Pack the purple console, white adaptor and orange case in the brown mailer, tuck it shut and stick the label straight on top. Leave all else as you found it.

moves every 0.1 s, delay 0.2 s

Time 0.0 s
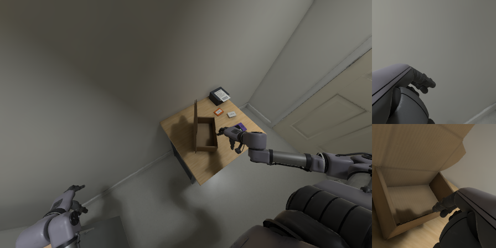C559 R555675329500600500445500583096t515488623i526605624m505606625r484606622l460602603e635597269 L369675252500600500555500417096t515512623i526395624m505394625r484394622l460398603e430645169 E466560

hold
R495498498499500502500t500501500r500497500l500498501 L497490500500501500500t500499500i500501500r500502500l500502501
R488495494497499505500t500508502i500496501m500498500r500495500l501496502 L493474500499503500500t500493502i500504501m500502500r500505500l501503502
R482493489496499508500t500501500i500499500r500499500l500499500 L490463500499505500500t500499500i500501500r500501500l500501500
R481493485495500509500t500502501i500496501m500495500r500498500l500499501 L489461501499505499500t500498501i500503501m500505500r500503500l500502501
R482496479493500510500t500503500i500495500m500495500r500496500 L490462500499505499500t500497500i500504500m500505500r500504500l500502501
R480497473492499512500m500495500 L490461500499505500500t500496501i500503501m500501500r500505500l500501501
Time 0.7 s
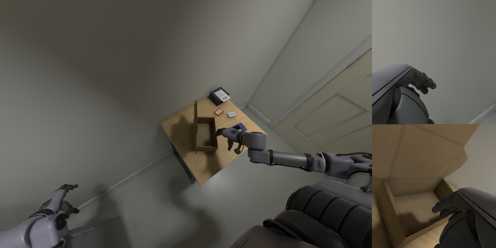C559 R549672324490599495444499583096t515491624i526603625m505604625r484603622l461600604e635597269 L366662253500600499550499414096t515509624i526397625m505396625r484397622l461402605e420640168 E466560

R479498468491500514500t500505500i500495500m500495500r500495500l501497502 L490461501499505500500t500487502i500506501m500502500r500504500l500502501
R478498464490501515500t500503500i500498500m500499500r500495500l500498501 L490461501499505499500t500499500i500501500m500502500r500501500
R476498462490501516500t500513501i499493501m500496500r500495500l501496502 L489461500499505499500t500498499i500503499m500505500r500504500l501503501
R476498463491502516500t500501500i500498500m500498500r500499500l500499500 L489462500499504500500i500502499m500505500r500504500l501503501
R476498463491503517500t500502500i500497500m500495500r500497500l501497501 L489461500499504500500t500498500i500504500m500505500r500505500
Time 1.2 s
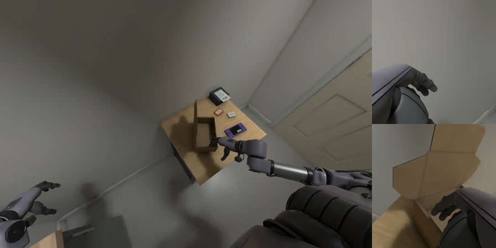C559 R535671304462590477445498584077t515503625i525593626m505596625r485594622l462595607e634608252 L360638253501600497541497409083t515501625i525404626m505402625r485404622l462406607e405628169 E466560

R476498465491503517500t500500499i500498499m500495500r500496500l501496502 L490463500499505499500t500496500i500504500m500505500r500504500l501502501
R475499466491503517500t500503500i500496500m500495500r500495500l501496501 L490463501498505499500t500495500i500505500m500505500r500505500l501504502
R474501466491503516500t500502500i500499500m500499500r500496500 L490461501499505500500i500504500m500505500
R474502467491504516500t500512500i500494500m500496500r500496500l501497501 L492471501499504500500t500494500i500503500m500502500
R472504466490504517500t500501500i500498500m500498500r500499500 L496487499t500485500i499508500m500505500
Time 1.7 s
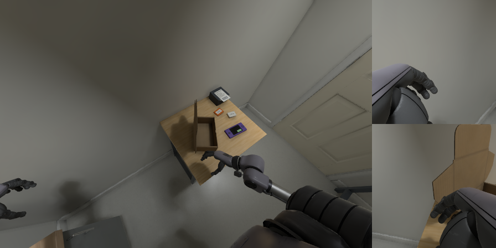C559 R521669287438572469451495587071t515504625i524589626m505591625r485589622l463588609e620623222 L355620253501600495534495406071t515496625i524410625m505410625r485411622l463410609e395617175 E466560

R472506467490503516500t500502500i500496500m500495500r500496500l501496500 Lt500498500i500502500m500501500
R472506468490502515500t500501500i500497500m500495500r500496500 Lt500505500i500498500
R470506468489501516500i500495500m500495500r500495500l501497499
R470505469490501516500t500503500m500495500l500498500
R471503471490501516500t500504500i500496500m500495500r500496500l501497500
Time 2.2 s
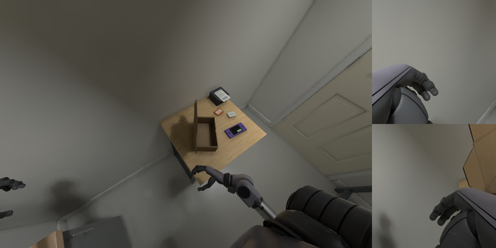C559 R505671268418543463458498591059t515510625i524583625m505584625r486584622l464583609e598629199 L354616253501600494532494405067t515494625i524412626m505412625r485411622l463411609e394616177 E466560

R471501472490501516500
R478500480493501512500t500508499i500495499
R490500491497500506500t501517498i499491499m500496499
Rt499500500i500499500m500499500
R502501500i500504500m500501500 L501500501
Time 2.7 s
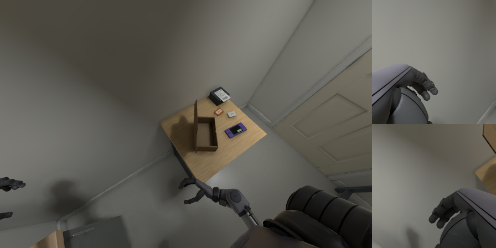C559 R492670257409517461460500592038t516523624i523574625m505578625r486580622l465580609e582630189 L354616253501600494532494406068t515495625i524412625m505412625r485411622l463411609e394616177 E466560

Rt499491501i500505501
Rt500496500
hold
R500501499
R500501499
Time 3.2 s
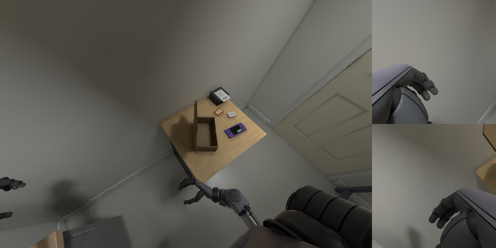C559 R492670257410517460460500592050t515514624i523579626m505580625r486580622l465580609e583630189 L354616253501600494532494406068t515495625i524412625m505412625r485411622l463411609e394616178 E466560

hold
hold
hold
B500497499
B500491498
B499485497
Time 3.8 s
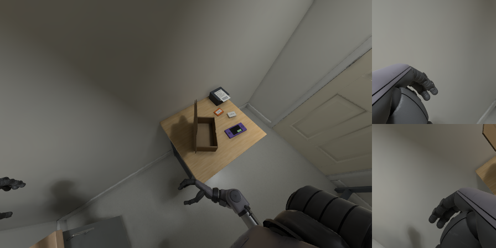C559 R492670257410517460460500592050t515514624i523579626m505580625r486580622l465580609e583630190 L354616253501600494532494406068t515495625i524412625m505412625r485411622l463411609e394616178 E466560

B499479496
B499473495
B499468494
B498463493
B498458492
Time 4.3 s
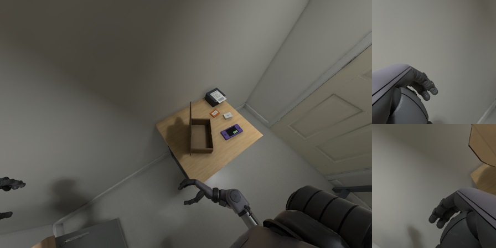C559 R492670257410517460460500592050t515514624i523579626m505580625r486580622l465580609e585630190 L354616253501600494532494406068t515495625i524412625m505412625r485411622l463411609e395616179 E466560

B498452491
B498448490
B497444489
B497440488
B497438487
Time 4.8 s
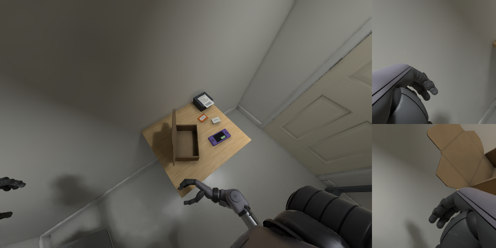C559 R492670257410517461460500592050t515514624i523579626m505580625r486580622l465580609e583630189 L354616253501600494532494406068t515495625i524412625m505412625r485411622l463411609e394616178 E466560

B497434487
B497431487
B497430486
B496429486
B496427486
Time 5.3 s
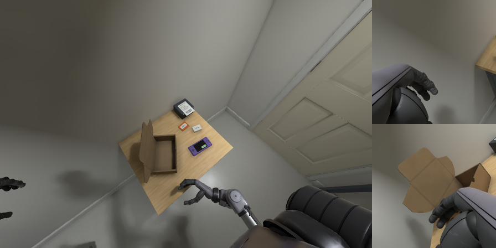C559 R492670257410517460460500592050t515514624i523579626m505580625r486580622l465580609e583630189 L354616253501600494532494406068t515495625i524412625m505412625r485411622l463411609e394616178 E466560

B496425486
B497426485
B497427485
B496428486
B496430487
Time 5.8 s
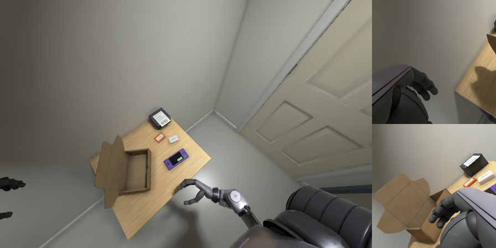C559 R492670257410517460460500592050t515514624i523579626m505580625r486580622l465580609e586630191 L354616253501600494532494406068t515495625i524412625m505412625r485411622l463411609e397616181 E466560

B497431486
B497433486
B497437488
B497439489
B497444489
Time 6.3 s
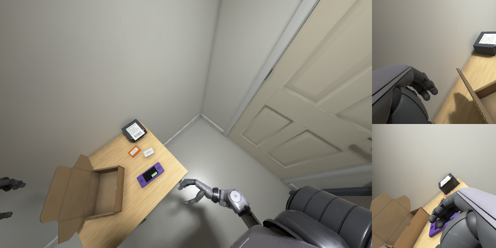C559 R492670257410517460460500592050t515514624i523579626m505580625r486580622l465580609e583630189 L354616253501600494532494406068t515495625i524412625m505412625r485411622l463411609e394616178 E466560

B498448489
B498451490
B498456492
B498461493
B499467493
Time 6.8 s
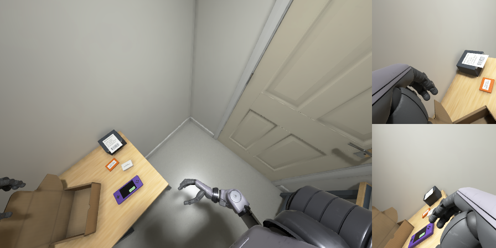C559 R492670257410517460460500592050t515514624i523579626m505580625r486580622l465580609e585630190 L354616253501600494532494406068t515495625i524412625m505412625r485411622l463411609e395616179 E466560

B499473494
B499478496
B499483497
B500489498
hold
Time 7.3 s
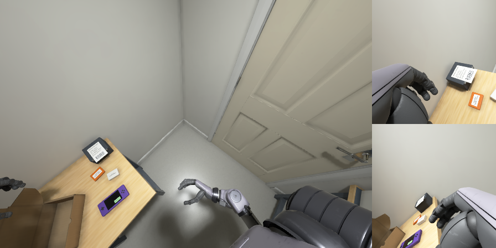C559 R492670257410517460460500592050t515514624i523579626m505580625r486580622l465580609e583630189 L354616253501600494532494406068t515495625i524412625m505412625r485411622l463411609e394616178 E466560

hold
hold
hold
hold
R500498500 L500498500
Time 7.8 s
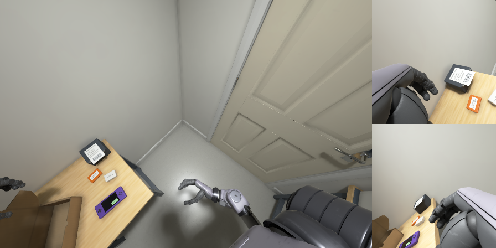C559 R492670257410517460460500592050t515514624i523579626m505580625r486580622l465580609e583630189 L354616253501600494532494406068t515495625i524412625m505412625r485411622l463411609e394616178 E466560

R500493500e500493500 L500493500e500493500
R500485500e500484500 L500485500e500484500
R500478500e500479500 L500478500e500479500
R500476500e499478498 L500476500e499478501
R500478500e499479499 L500478500e499479501
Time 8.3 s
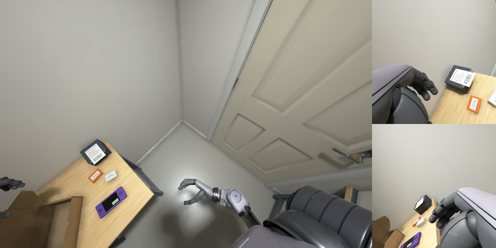C559 R492670257410517460460500592050t515514624i523579626m505580625r486580622l465580609e583628189 L354616253501600494532494406068t515495625i524412625m505412625r485411622l463411609e393614178 E466560

R500482500e500480502 L500482500e501480499
R499491500e501488503 L500491500e502488498
hold
hold
hold
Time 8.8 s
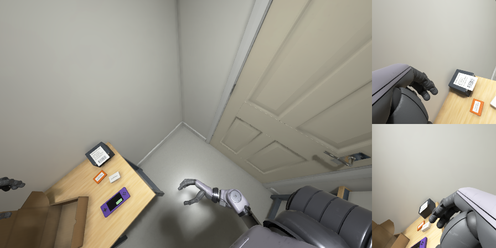C559 R492670257410517460460500592050t515514624i523579626m505580625r486580622l465580609e583630189 L354617253501600494532494406068t515495625i524412625m505412625r485411622l463411609e394616177 E466560

hold
R506500518 L495518500501501500500t500499500i500502500m500502500r500502500l500502500
R512500535 L490536499501503500500t500497500m500501500r500505500l501504500
R516499544 L490544500501504500500t500485500i499508500m500504500
R514499542 L490542500501503500500t500499500i500502500m500503500r500502500
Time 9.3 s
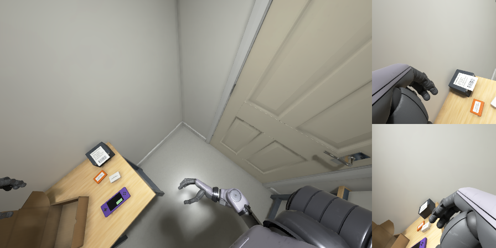C559 R494670262410517460460500592050t515514624i523579626m505580625r486580622l465580609e590633198 L352622253501600494531494405067t515495625i524412625m505413625r486412622l464413610e395618175 E466560

R513499540 L489543498501503500500t500499500i500504500m500505500r500503500l501503500
R513499538 L489543499502503501500t500499500i500503500m500505500r500505500l501504500
R508499525 L489543499502503501500t500497500i500505500m500505500l501504500
R502500508 L489542499501503500500t500497500i500505500m500505500r500505500l501504500
L488542498501504500500t500497500m500504500r500504500l501504500
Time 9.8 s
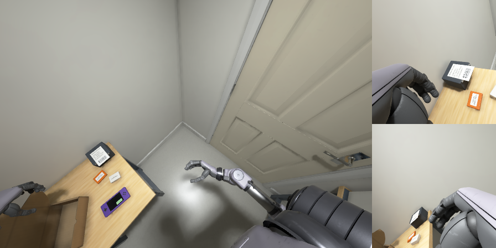C559 R501670284410517460459500591050t515514624i523579626m505580625r486580622l465580609e606636223 L346648252501600497524497403052t515487625i523420626m505420625r486420622l465419609e400624172 E466560

L488543498501504501500t500496500i500504500m500504500r500504500l501504500
L489543499502503501500t500496500i500504500m500504500r500504500l501503500
L489543499502503501500t500496500i500504500m500504500r500504500l501504500
L489543499501503500500t500495500i500504500m500504500r500504500
R500500500 L490539500501503500500t500495499m500501500
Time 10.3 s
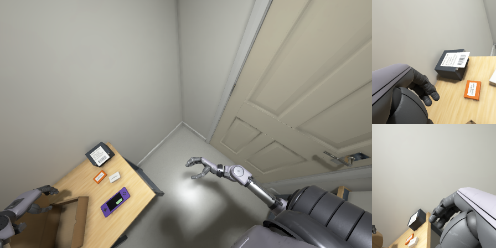C559 R501670284410517460460500592050t515514624i523579626m505580625r486580622l465580609e606636223 L340672252500600499518499402041t515482625i523426625m505426625r487426622l466425609e404629178 E466560

L494525500t501487497i499507499m500504499l500501500
Lt500498500i500501500m500501500
Lt499502500i500498500
Lt499505501
Lm500499500
